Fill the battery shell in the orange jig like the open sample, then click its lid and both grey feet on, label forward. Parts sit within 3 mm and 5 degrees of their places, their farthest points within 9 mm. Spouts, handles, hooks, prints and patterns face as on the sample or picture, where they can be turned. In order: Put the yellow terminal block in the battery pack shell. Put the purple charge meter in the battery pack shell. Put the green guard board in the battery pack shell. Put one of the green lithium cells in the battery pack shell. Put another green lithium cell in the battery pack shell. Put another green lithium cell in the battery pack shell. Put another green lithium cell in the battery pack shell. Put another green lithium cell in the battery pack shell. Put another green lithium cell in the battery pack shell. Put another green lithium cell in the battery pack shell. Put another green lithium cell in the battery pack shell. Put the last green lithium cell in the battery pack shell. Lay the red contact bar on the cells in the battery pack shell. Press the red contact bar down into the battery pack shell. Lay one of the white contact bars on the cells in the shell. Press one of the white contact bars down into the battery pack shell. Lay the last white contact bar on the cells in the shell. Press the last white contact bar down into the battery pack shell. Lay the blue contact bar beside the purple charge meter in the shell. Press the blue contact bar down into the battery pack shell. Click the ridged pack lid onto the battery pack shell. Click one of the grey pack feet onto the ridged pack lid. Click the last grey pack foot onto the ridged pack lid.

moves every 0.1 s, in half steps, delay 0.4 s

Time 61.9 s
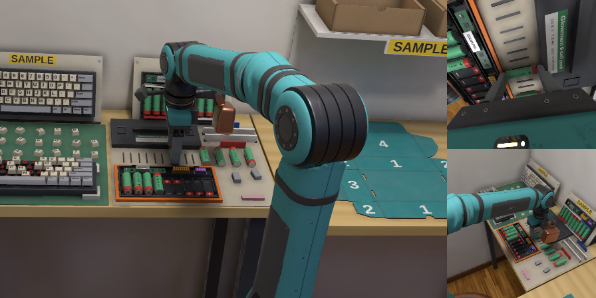C531 R497726617500600500485500599064

R496490392
R495496382
R497500394
R498504417
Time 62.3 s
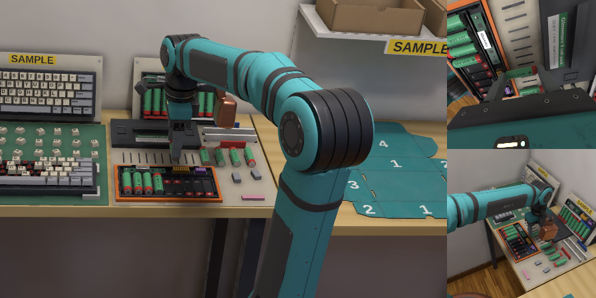C531 R497721613500600500485500599064

R499508446
R499512473
R501512491
R501510497
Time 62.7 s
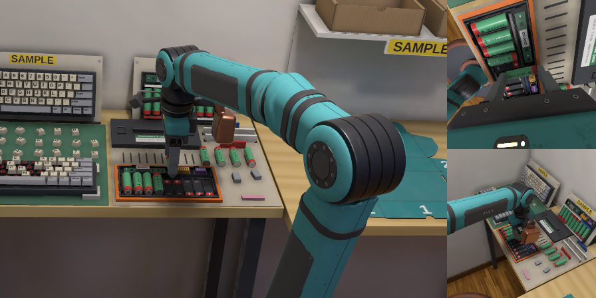C531 R496720593500600501485499599064

hold
hold
hold
R500506500
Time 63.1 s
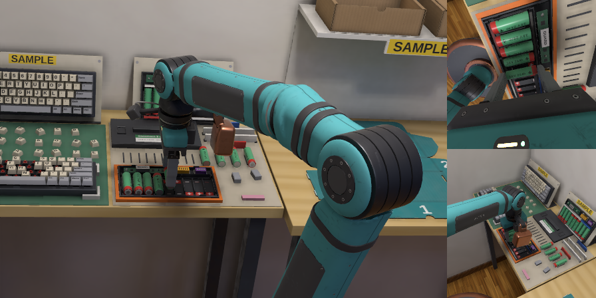C531 R496722586500600500485500599064

R500514500
R500518500
R500512500
R499506498
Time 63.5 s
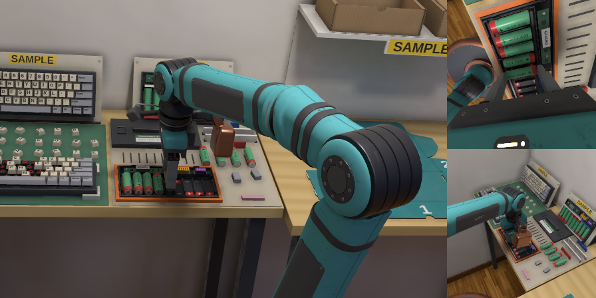C531 R496723586500600500485500599064

hold
R501500497
hold
hold
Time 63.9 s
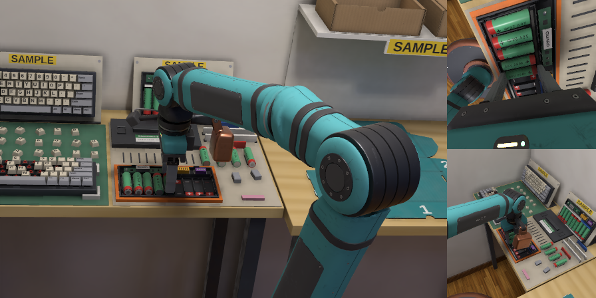C531 R496726587500600500485500599064

R501500497500500500510
R501500497500500500506
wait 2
R502488499
R502470499
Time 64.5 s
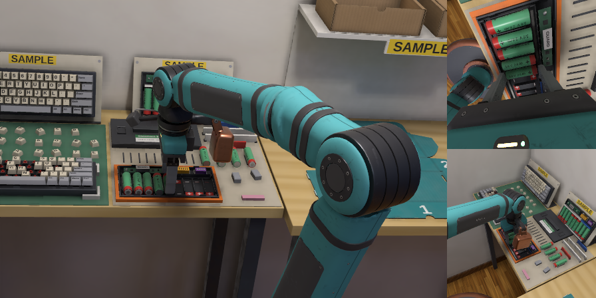C531 R496726586500600500485500599074

R504462507
R513466519
R526480542
R538486565
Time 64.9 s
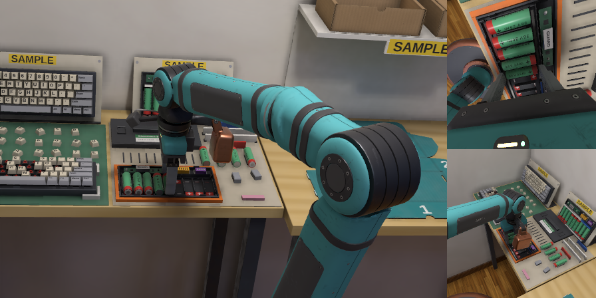C531 R496726586500600500484500599070

R549492585
R557496595
R560498598
R557502597
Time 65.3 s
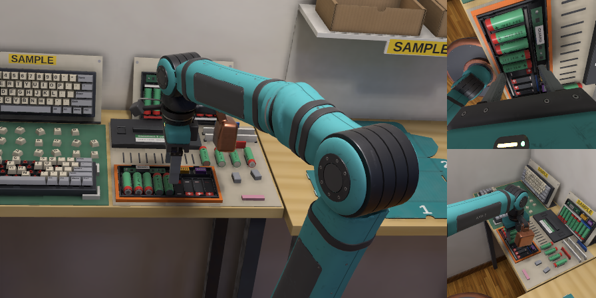C531 R498720590500600500484500599070

R549504585
R538508565
R526512540
R513514519
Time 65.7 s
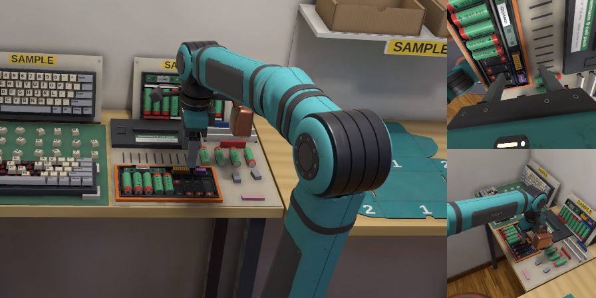C531 R507719606500600500484500599070

R504514505
hold
R501506497
hold
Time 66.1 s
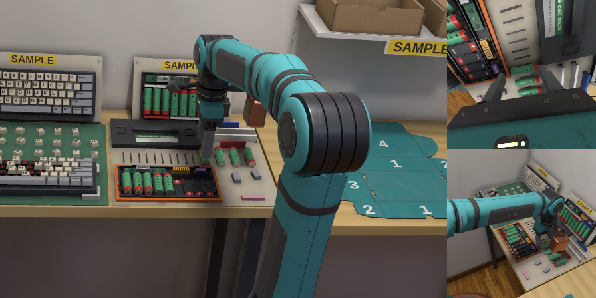C531 R515721619500600500484500599070

hold
R499498498
hold
hold
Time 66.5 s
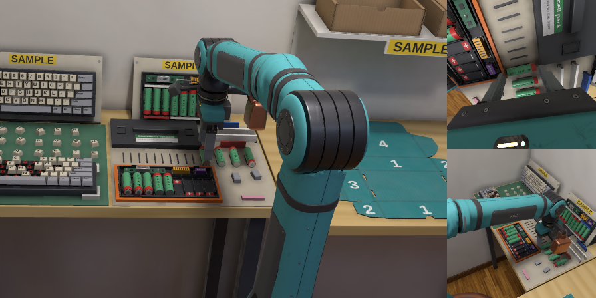C531 R515723620500600500484500599070

R501508497
R502518499
R502518499
hold
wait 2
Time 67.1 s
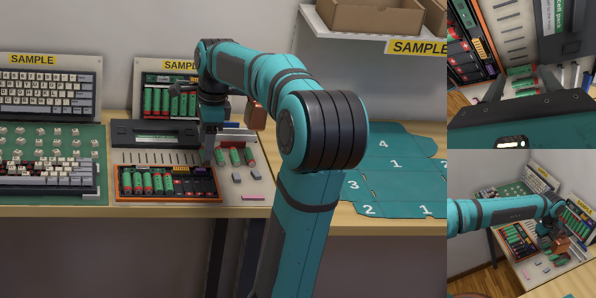C531 R515724620500600500485500599070

R501498497500500500460
R501498497500500500460
R501498497500500500460
R499498498500500500490
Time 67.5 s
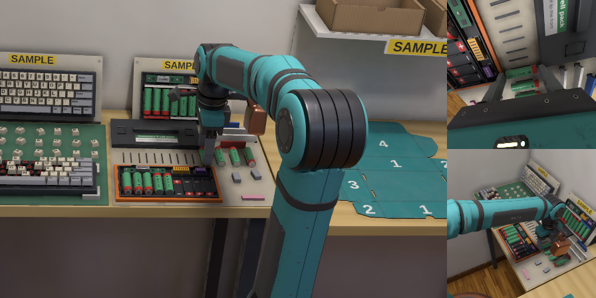C531 R515726620500600500484500599070

R499488498500500500490
R499470498500500500490
R497460491
R492466477
R483478455
